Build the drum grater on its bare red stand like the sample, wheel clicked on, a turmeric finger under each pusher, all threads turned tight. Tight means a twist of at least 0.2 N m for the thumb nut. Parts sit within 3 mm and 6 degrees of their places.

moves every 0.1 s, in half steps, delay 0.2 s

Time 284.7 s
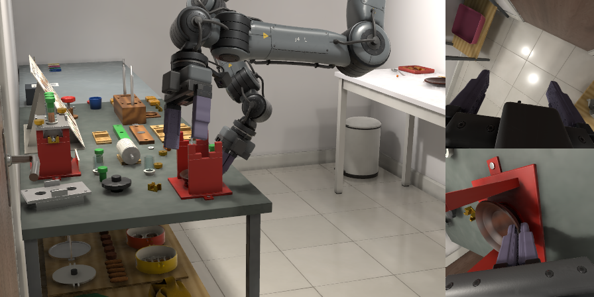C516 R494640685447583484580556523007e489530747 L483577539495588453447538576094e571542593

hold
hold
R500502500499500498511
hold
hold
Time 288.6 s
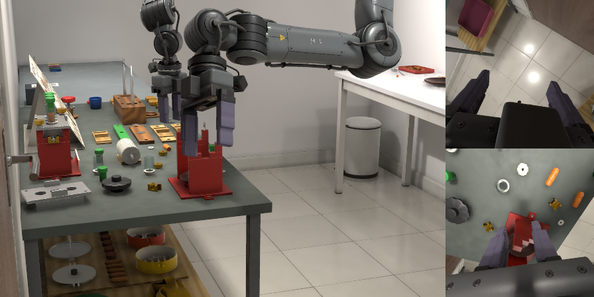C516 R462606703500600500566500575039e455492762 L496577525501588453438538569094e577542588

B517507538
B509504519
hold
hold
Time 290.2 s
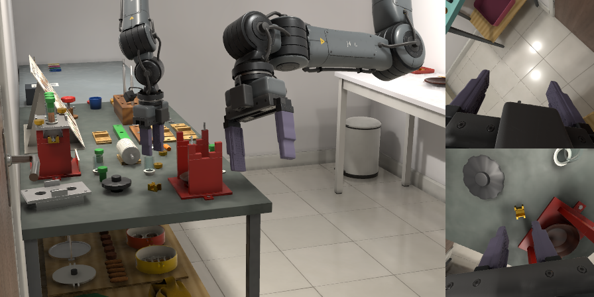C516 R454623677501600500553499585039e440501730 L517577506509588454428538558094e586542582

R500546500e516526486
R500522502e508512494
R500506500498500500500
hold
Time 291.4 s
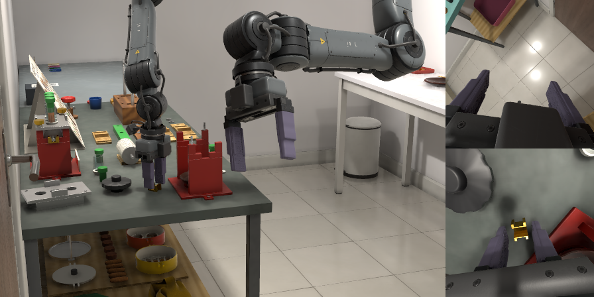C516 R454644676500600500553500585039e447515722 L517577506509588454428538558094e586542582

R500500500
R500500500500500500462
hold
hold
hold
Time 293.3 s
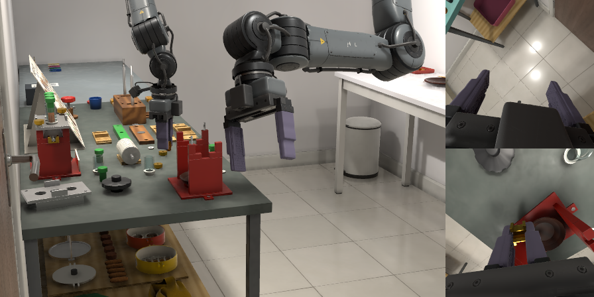C516 R467611672500600499520501598022e438495724 L517577506509588454428538558094e586542582

R581442473500464500500e506480432
R575472478500462500500e514500434
R548530487502464500500e519528453
R518580493500470500500e521546477
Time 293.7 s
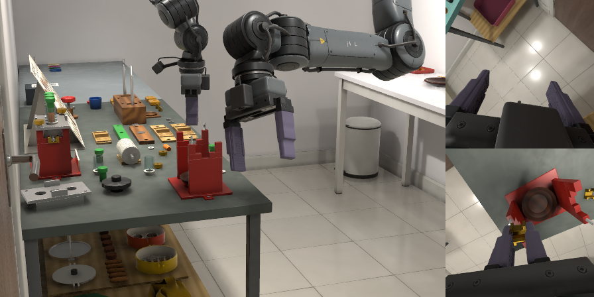C516 R483598667500600500497500600022e438491713 L517577506509588454428538558094e586542582

R502582500500478500500
R498556500500486500500
R498528500
R500508500498498500500
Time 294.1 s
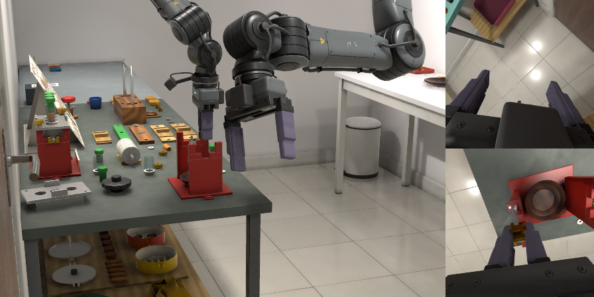C516 R489609665500600501474499597022e442499706 L517577506509588454428538558094e586542582

R500500502
hold
hold
hold
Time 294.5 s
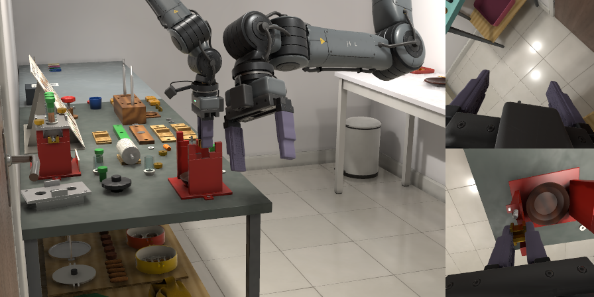C516 R489613666500600500471500596022e443501707 L517577506509588454428538558094e586542582

R500502500
R500506500
R500508502500502498500
R500510502
R498510500
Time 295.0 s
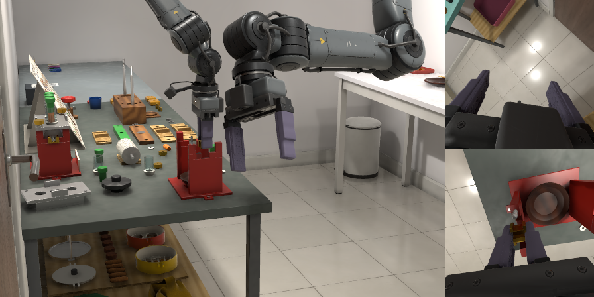C516 R489613665500600500471500596022e443501707 L517577506509588454428538558094e586542582

R500512498
R500512500
R500510500
R500510500
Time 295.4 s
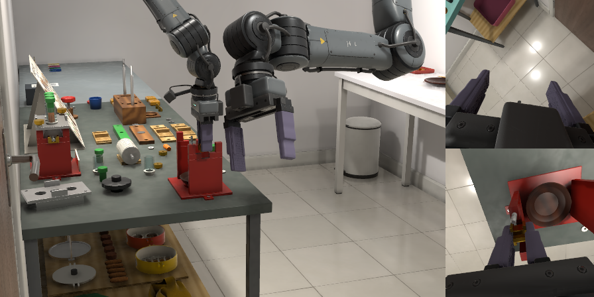C516 R489616666501600500472500596022e443502707 L517577506509588454428538558094e586542582

R500512500
R500512500
R500510500
R500508500
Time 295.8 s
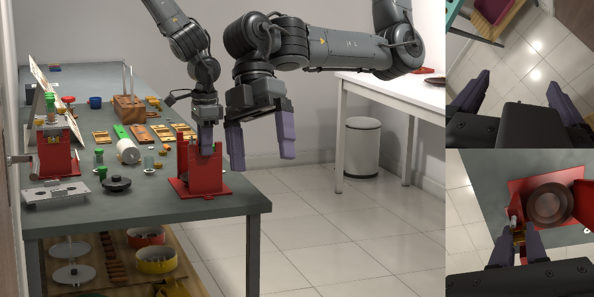C516 R489618666501600500472500596022e444504707 L517577506509588454428538558094e586542582

R500506500
hold
hold
R500500500500500500511
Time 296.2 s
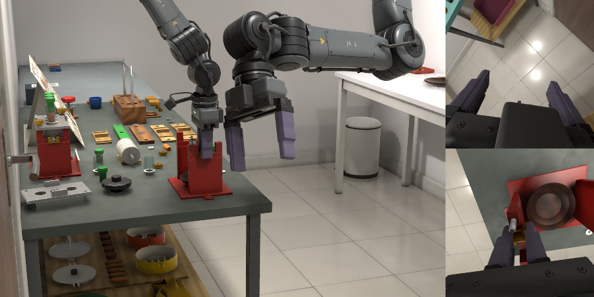C516 R489620666501600500472500596022e445505707 L517577506509588454428538558094e586542582

hold
hold
hold
hold
hold
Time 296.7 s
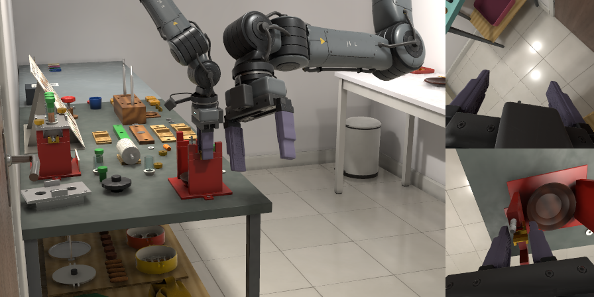C516 R489620666501600500472500596033e445505707 L517577506509588454428538558094e586542582

R500478502
R498452508502504500506
R497426522502508500500e475456519
R495412542500508500500e469446539
R492426574500510500500e470450565
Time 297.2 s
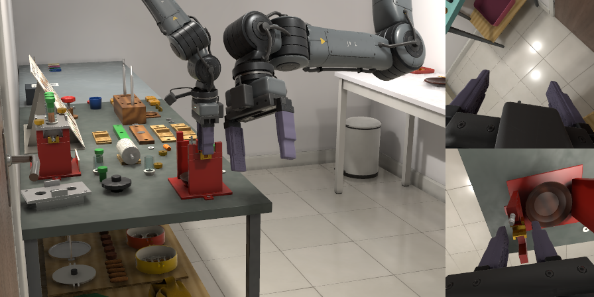C516 R489615666501600500473500596039e443502708 L517577506509588454428538558094e586542582

R491450598500514500500
R492474612500514500500e490492628
R492494616500512500500e507506652
R492508620502510500500e525510665
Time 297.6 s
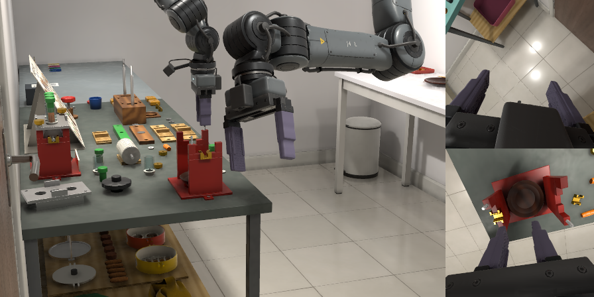C516 R487599684500600499483501598039e437492730 L517577506509588454428538558094e586542582

R490516616502510500500e543504669
R489538608500512500500e557500652
R493562594500512500500e560506618
R494588568500512502500e546526565
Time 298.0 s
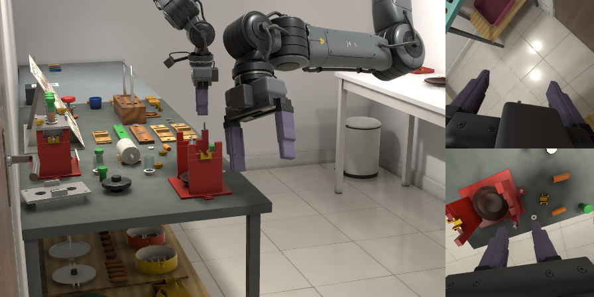C516 R485600706501600500490500599039e442493757 L517577506509588454428537558094e586542582

R495606540500512502500e524542513
R499610518498510500500e509554476
R500602504498508500500
R500580500500506500500
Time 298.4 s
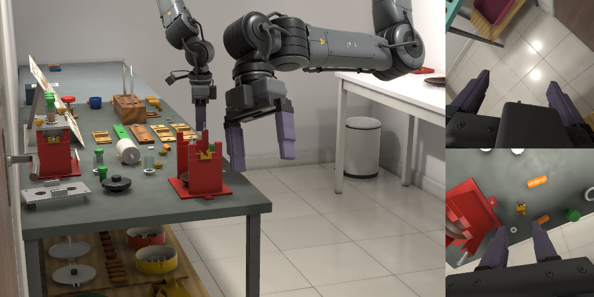C516 R484618722500600501499499600039e451499772 L517577506509588454428538558094e586542582

R500552498500504500500
R498524498
hold
hold
